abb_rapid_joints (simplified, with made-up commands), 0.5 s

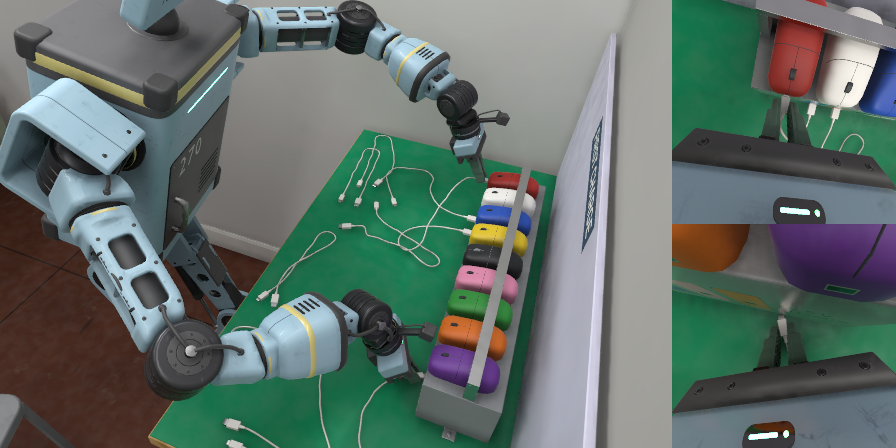R joints 69 38 -76 86 44 -55 39, 583 -203 15, 48 13 -87, 28 -96 0, 11. L joints 101 41 -105 70 80 -49 27, 664 320 127, 44 -5 -90, -15 -99 -1, 11. Torso joints 485. Base. Camera 555 -798 917, -16 72 -67, 97 24 3
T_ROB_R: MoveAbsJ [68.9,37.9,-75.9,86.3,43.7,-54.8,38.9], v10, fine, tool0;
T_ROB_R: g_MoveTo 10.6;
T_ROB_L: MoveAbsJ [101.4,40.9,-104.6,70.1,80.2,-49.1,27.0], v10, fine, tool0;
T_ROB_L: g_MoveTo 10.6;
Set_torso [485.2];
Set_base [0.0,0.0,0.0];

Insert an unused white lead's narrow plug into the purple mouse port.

T_ROB_R: MoveAbsJ [69.0,38.3,-75.7,87.4,43.4,-55.5,39.4], v10, fine, tool0;
T_ROB_R: g_MoveTo 0.0;
T_ROB_L: MoveAbsJ [101.4,40.8,-104.5,70.0,80.2,-49.1,27.0], v10, fine, tool0;
T_ROB_L: g_MoveTo 26.6;
Set_base [-0.1,0.0,0.0];
